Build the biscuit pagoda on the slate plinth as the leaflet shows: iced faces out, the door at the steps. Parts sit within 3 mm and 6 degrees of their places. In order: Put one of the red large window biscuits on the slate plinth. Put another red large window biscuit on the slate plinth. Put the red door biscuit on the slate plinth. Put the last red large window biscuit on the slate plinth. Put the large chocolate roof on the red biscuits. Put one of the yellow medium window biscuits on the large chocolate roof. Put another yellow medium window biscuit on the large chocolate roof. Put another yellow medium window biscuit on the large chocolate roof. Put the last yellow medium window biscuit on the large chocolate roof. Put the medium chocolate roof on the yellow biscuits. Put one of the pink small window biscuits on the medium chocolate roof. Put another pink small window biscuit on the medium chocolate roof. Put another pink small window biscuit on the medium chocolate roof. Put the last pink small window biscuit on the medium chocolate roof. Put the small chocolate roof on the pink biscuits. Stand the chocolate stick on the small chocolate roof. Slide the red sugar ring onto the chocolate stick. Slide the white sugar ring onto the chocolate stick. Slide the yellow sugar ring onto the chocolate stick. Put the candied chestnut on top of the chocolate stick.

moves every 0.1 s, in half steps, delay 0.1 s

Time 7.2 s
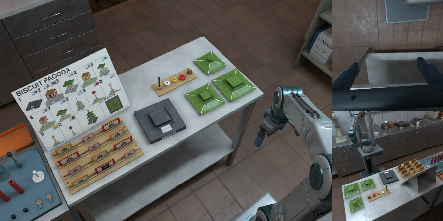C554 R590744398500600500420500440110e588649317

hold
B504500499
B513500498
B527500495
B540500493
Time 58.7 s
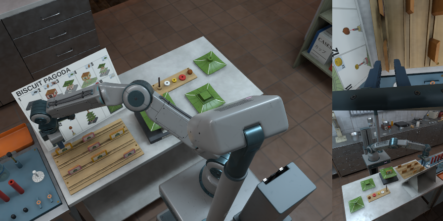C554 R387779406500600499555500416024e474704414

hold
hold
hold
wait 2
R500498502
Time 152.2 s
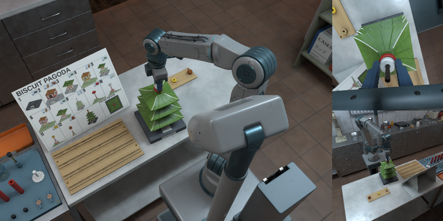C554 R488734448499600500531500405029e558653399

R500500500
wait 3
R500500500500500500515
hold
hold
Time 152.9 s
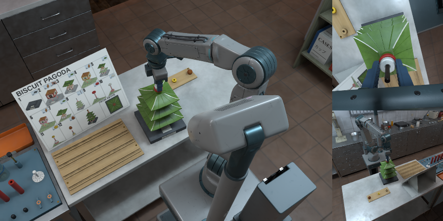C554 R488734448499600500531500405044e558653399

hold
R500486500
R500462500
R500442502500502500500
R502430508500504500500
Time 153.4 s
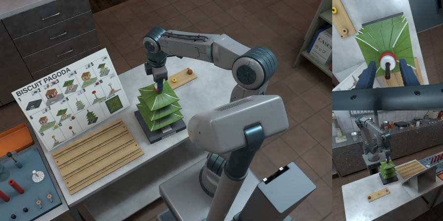C554 R488730448499600500531500405044e558652398

R507436527500512498494
R517452558500522498500
R525478589500532500500
R533504615500540500500
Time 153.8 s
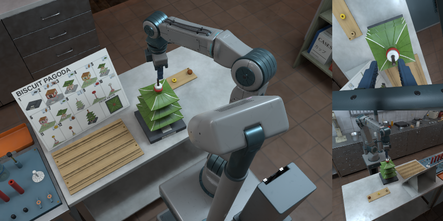C554 R489718454500600500523500403038e557652398

R536524627500544500500
R535536631500546500500
R534548626502546500500
R532562620502546500500e500552589
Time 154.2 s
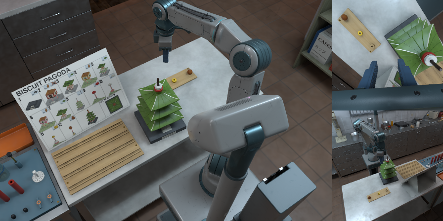C554 R497722482499600499489499401038e559662421

R530578610502546500500e500554582
R527596596502546500500e498554573
R521612575502546500500e496548559
R513624550502548501500e498544548
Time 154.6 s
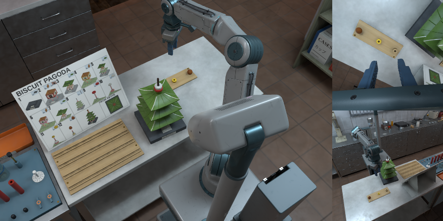C554 R503737501500600499461499408038e558671433

R507632529502546501500e498538540
R503638512502544501500e496534534
R500636502502536501500e494534533
R502628500502522500500e494538534
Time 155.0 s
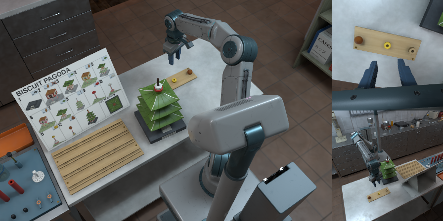C554 R504763509499600499434499425038e557679443

R500606500
R500578500
R500546498500500502500
R500520498
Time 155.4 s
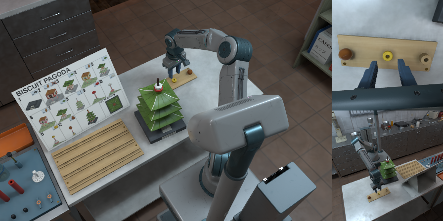C554 R504786509500600500426500432038e556686449

hold
hold
R500498500
R500508500
R500526500
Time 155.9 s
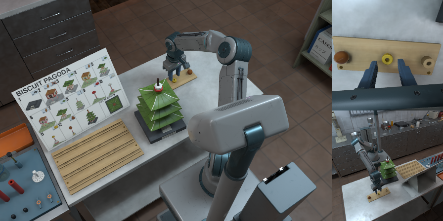C554 R504789509499600500426499432038e556688450

R500536500
R500530500
R500518500
R500510500
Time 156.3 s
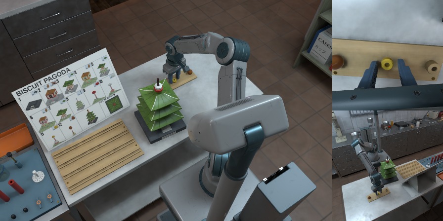C554 R504794509499600500426499432038e555690452

hold
hold
R502500500500500500484
hold
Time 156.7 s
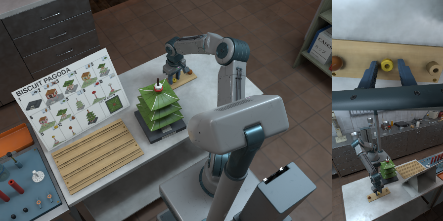C554 R504795509499600500426499432034e555691452

hold
hold
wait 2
R500474498
R499448496
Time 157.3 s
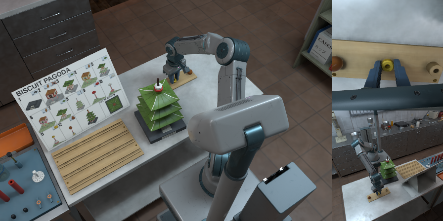C554 R504794508499600500426499432023e555690451

R496414484
R493396471e509446454
R487384456e508436442
R484384444e504434435
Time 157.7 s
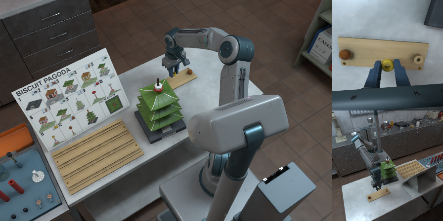C554 R503777504499600500426499432023e556682445

R481386433e500432428
R479392425e499436424
R480396421
R477398417
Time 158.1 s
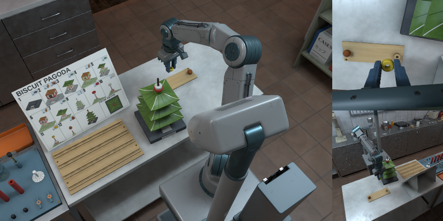C554 R499751489499600501427500432023e557665426

R476398415
R476400415
R476400415
R476400413
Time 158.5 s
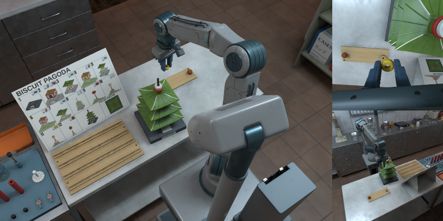C554 R495733473499600501427500432023e554657412

R476404413
R476412415
R479432425
R482458438
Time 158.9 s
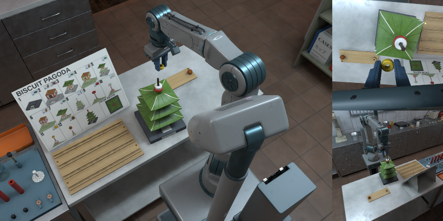C554 R490713454499600501427500432023e547650386

R490492459
R495514479
R498516492
hold
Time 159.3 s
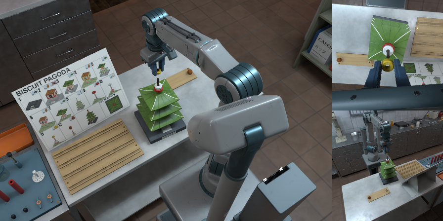C554 R488714448499600500427500432023e544649380

hold
hold
R500518500
R500536500
R500538500
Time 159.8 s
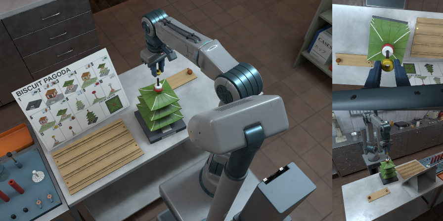C554 R488716448499600500427499432023e544649381

R500526502
R500516500
R500514500
R500524500
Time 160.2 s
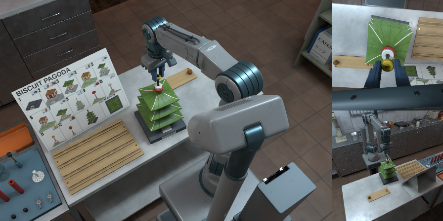C554 R488721448499600500427499432023e545649382

R500536500
R500540500
R500538500
R500526500
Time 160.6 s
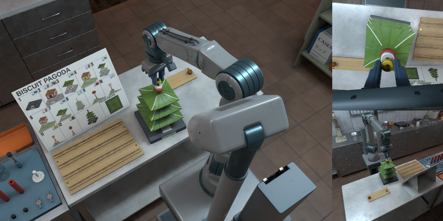C554 R488727448499600500427499432023e545650384

R500514500
hold
R500500500
hold
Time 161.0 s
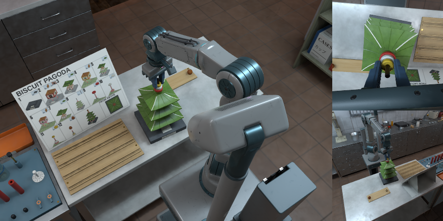C554 R488731448499600500427499432023e546650385

hold
hold
R500500500500500500515
hold
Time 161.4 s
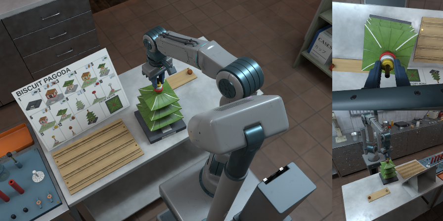C554 R488731448499600500427499432025e546650385

hold
hold
R500496500
R500476500
R500452502
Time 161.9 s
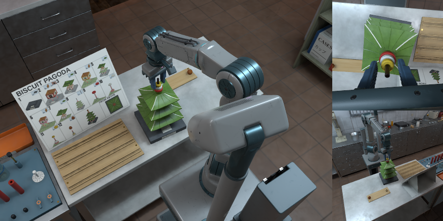C554 R488730448499600500427499432038e546650385

R503434505
R508430515500500500504
R519452534
R528484555e526506553
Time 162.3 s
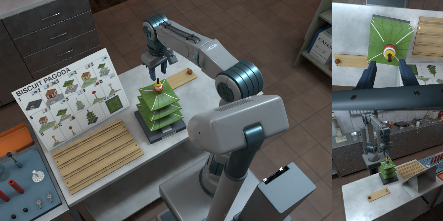C554 R490717451499600500427500432042e545649383

R538526577e539512581
R543556590
R544580592
R543588590
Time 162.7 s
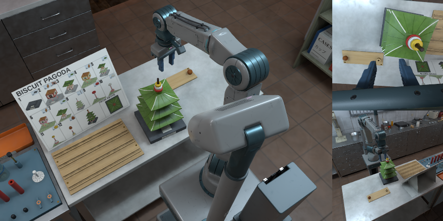C554 R497724466499600500427499432042e552652396

R545592590
R545592590
R545594590
R543594590e527554588
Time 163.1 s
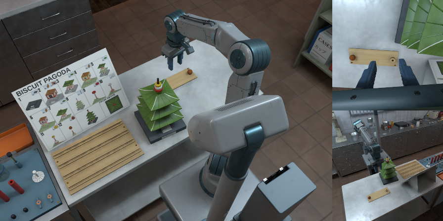C554 R506742485499600499427499432042e558659415

R543594590e524560587
R544592592e519564582
R543592590e516568579
R543592590
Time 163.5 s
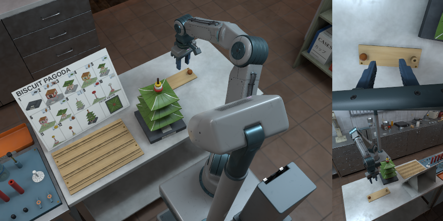C554 R515762503499600499426499432042e563671433

R542588584
R538582575
R526566555
R515548533
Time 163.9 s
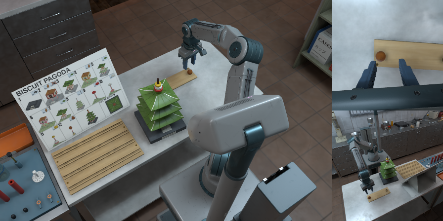C554 R524781520499600499426499432042e565689450

R506524515
hold
hold
hold
R500524500
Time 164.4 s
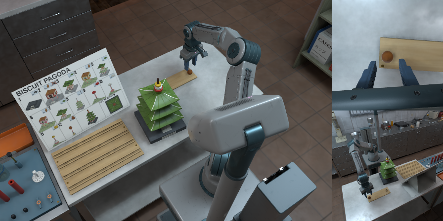C554 R524784522499600500426499432042e565691451

R500548502
R500556502
R500544500e503524514
R500526498
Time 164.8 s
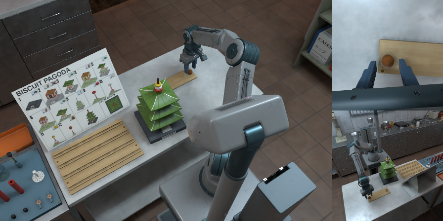C554 R525791523499600500426499432042e565694453

R500512500
hold
R500500500
R500500500500500500483
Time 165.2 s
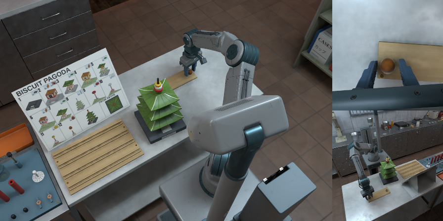C554 R524795523499600500426499432042e565696454

hold
hold
hold
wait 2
R500474498
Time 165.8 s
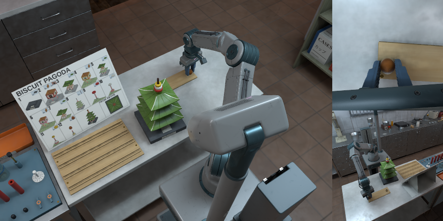C554 R524795523499600500426499432027e565696454

R499442496
R495406487
R488384476
R479374458e498430445
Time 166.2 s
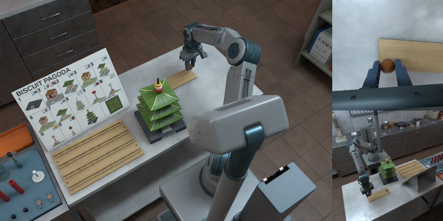C554 R523778520499600500426499432027e565687448

R470376439e496426437
R464384423e492426430
R457394412e487426423
R453404403e484430420
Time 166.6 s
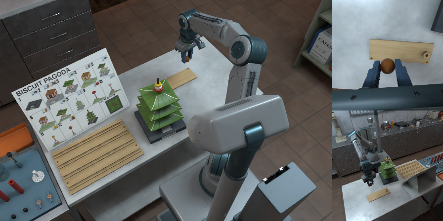C554 R516754506499600501426500432027e563672434

R449410397e480434414
R449414395
R446416394
R446416394
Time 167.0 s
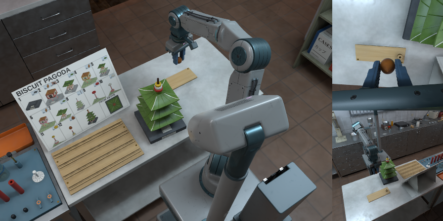C554 R507738487499600501427500432027e560662420

R448416393
R448416393
R448418393
R450430401
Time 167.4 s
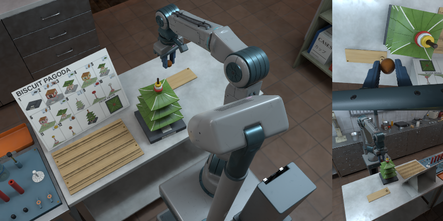C554 R495719463499600501427500432027e550651394

R455446412
R468474438
R480496462
R492506484
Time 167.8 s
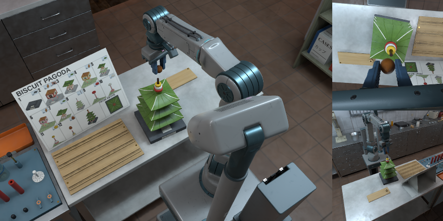C554 R489712450499600501427500432027e545649382

hold
hold
hold
R500522500
R500542500
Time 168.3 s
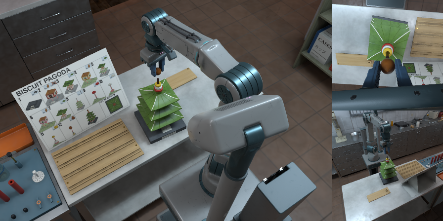C554 R488713448499600500427499432027e544649380

R500542500
R500528500
R502520500
R500520502
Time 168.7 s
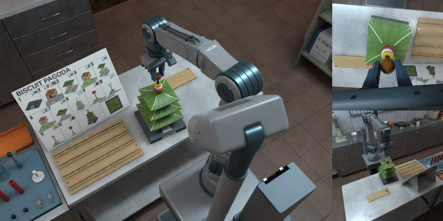C554 R488721448499600500427499432027e545649382

R500518502
R500514500
hold
hold
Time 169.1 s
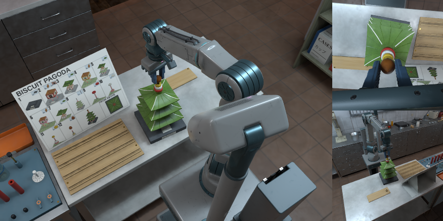C554 R488724448499600500427499432027e545649383

hold
R500500500500500500515
hold
hold
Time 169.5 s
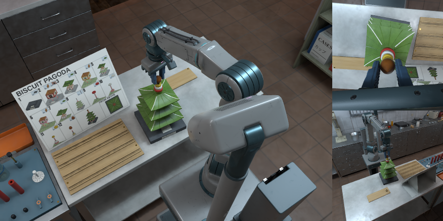C554 R488724448499600500427499432042e545649383

hold
R500496500
R500474500
R502448500500500500540
R508426490500500500540
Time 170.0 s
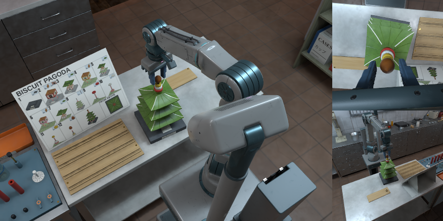C554 R488721448499600500427499432043e544649381

R521420476500500500540e469500434
R543430450500500498528e444508386
R558450428500500500500
R557470424
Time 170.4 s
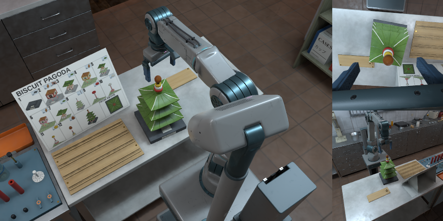C554 R493708444500600500427500432110e538650368

R550484438
R530496465
R511500487
hold
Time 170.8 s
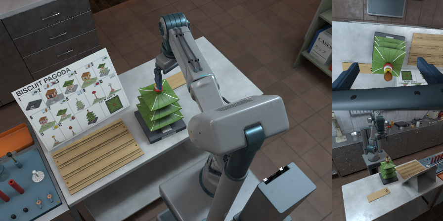C554 R502703431499600501427500432110e532654348

hold
hold
hold
R502502501
hold
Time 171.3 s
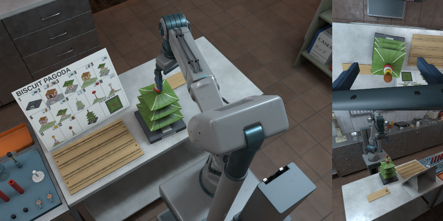C554 R502703431499600500427500432110e532654348

hold
hold
hold
hold
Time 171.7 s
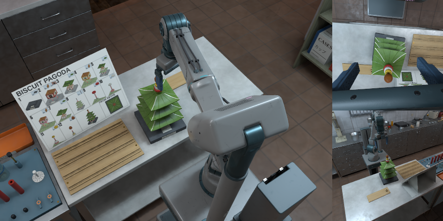C554 R502703431499600500427500432110e532654349

hold
hold
hold
hold
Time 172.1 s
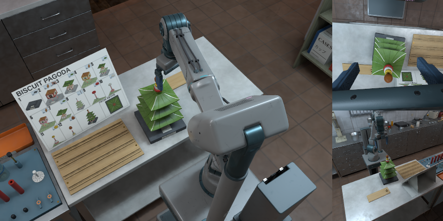C554 R503704431499600500427500432110e532654349

hold
